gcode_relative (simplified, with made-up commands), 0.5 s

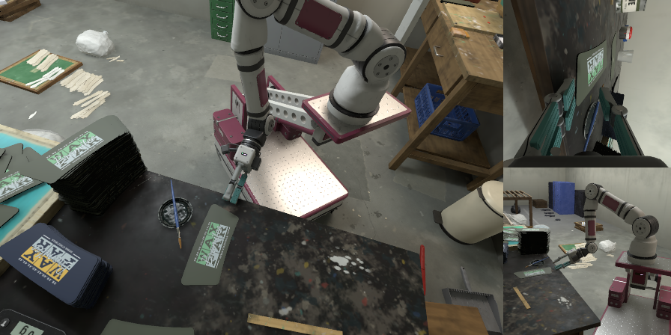R 383 -501 36, 59 -71 -39, 25 -30 92, 35. Camera 710 -655 660, -50 33 -80, 47 88 7

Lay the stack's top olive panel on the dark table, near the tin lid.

G91 G1 X-11.3 Y13.6 Z68.3 A11.6 B9.1 C1.1 S59.2
